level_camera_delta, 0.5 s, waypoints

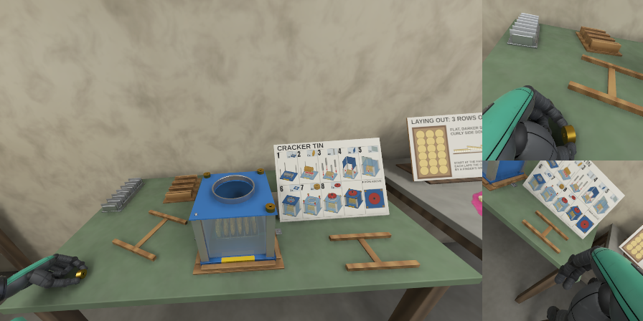R 456 273 35, -1 100 1, -13 -1 99, 31, tips 15 24 124, 23 70 125, 7 70 125, -10 40 66, -22 39 59. L -519 497 317, 72 67 17, 23 0 -97, 11, tips 15 -29 124, 15 -66 125, 7 -44 67, -10 -41 60, -22 -40 55. Base. Head 23 17. Camera 514, -3 43 90, 100 6 0

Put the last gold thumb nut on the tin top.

R501499501500500499499t500500500r500500500l500500499 L500501500500500500503t500503500i500497500m500500499r500499499l500500499 B500500500
